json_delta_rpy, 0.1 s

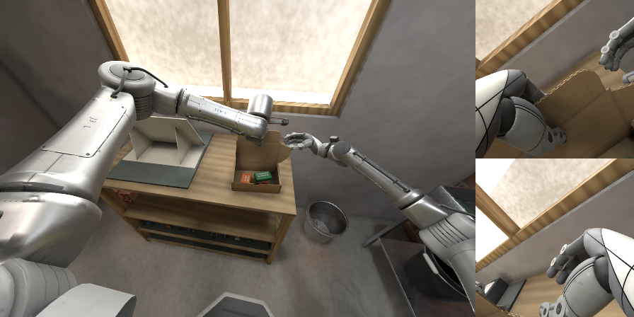R 765 -111 944, -4 97 -26, 100 4 0, 35, tips 14 26 134, 25 76 136, 6 76 135, -11 77 131. L 713 17 968, -2 0 -100, -100 -4 2, 0, tips 17 -44 134, 26 -57 135, 5 -56 135, -11 -56 131. Base. Head 10 43. Camera 139 14 1398, 72 13 -68, 18 -98 0

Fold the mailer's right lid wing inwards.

{"right": {"position": {"x": -13.5, "y": 0.2, "z": 0.9}, "grip": 0.34}}
